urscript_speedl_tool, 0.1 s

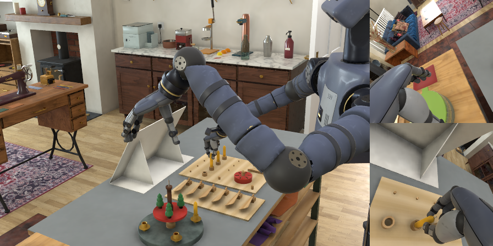R 96 852 1860, 1 100 1, -60 0 80, 1, tips 15 35 124, 16 59 125, 7 44 67, -10 40 59, -21 39 54. L -89 409 1012, 0 100 0, 94 0 -35, 96, tips 15 12 123, 21 -106 124, 4 -106 125, -13 -107 122, -28 -104 102. Base. Camera 930, -1 35 94, 100 3 0

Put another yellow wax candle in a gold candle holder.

speedl(in_tool([0.070, -0.053, -0.106, 0.00, 0.00, -0.13]), a=5) # right
rq_move(255) # right
set_thumb([0.000, 0.000, 0.000]) # right
set_index([0.000, 0.000, 0.000]) # right
set_middle([0.000, 0.001, -0.009]) # right
set_ring([0.000, 0.000, 0.000]) # right
set_little([0.000, 0.000, 0.000]) # right
speedl(in_tool([0.000, 0.000, 0.000, 0.00, 0.00, 0.00]), a=5) # left
rq_move(0) # left
set_thumb([0.000, 0.000, 0.000]) # left
set_index([0.000, 0.000, 0.000]) # left
set_middle([0.000, 0.000, 0.000]) # left
set_ring([0.000, 0.000, 0.000]) # left
set_little([0.000, 0.000, 0.000]) # left
set_base([0.000, 0.000, 0.00])
